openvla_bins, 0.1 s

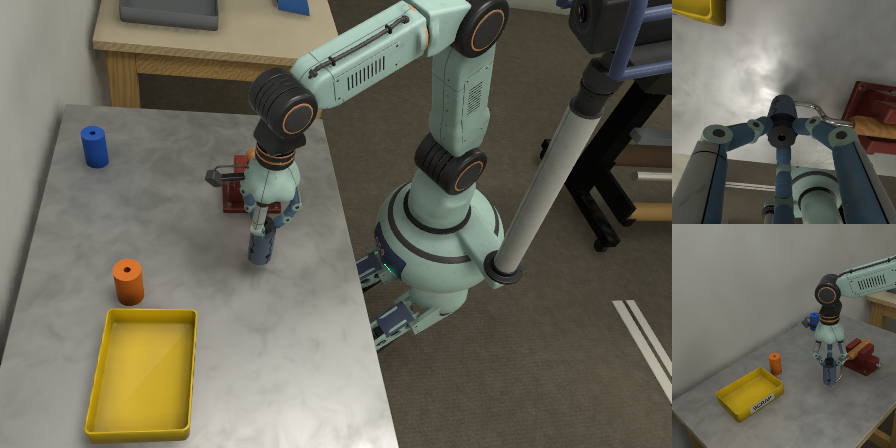R -124 -3 913, -20 65 73, 20 -70 68, 27, tips 0 -23 147, 17 10 147, -20 11 147. Base. Camera 828, 20 -65 -73

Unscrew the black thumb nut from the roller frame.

128 128 128 131 119 118 20 128 128 128 127 127 127 128 128 128 128 128 128
